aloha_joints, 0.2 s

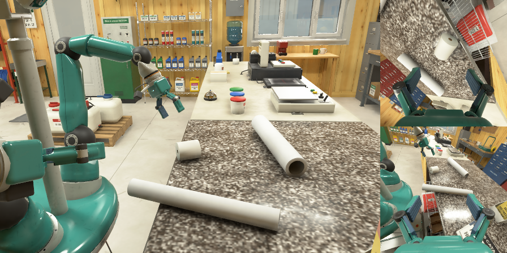R joints 44 -4 93 52 107 56, 349 -314 290, 33 89 -31, 94 -27 23, 96. L joints -4 -15 119 -18 50 58, 404 256 164, 47 -11 -88, -66 61 -44, 96. Torso joints 522. Camera 584 -705 491, -12 93 -36, 99 11 -3
[-0.078, -0.256, 2.071, -0.306, 0.865, 1.017, 1.00, 0.776, -0.069, 1.627, 0.905, 1.860, 0.971, 1.00, 0.522]

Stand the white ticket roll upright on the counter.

[-0.101, -0.199, 2.076, -0.347, 0.861, 0.928, 1.00, 0.775, -0.068, 1.626, 0.905, 1.860, 0.971, 1.00, 0.522]
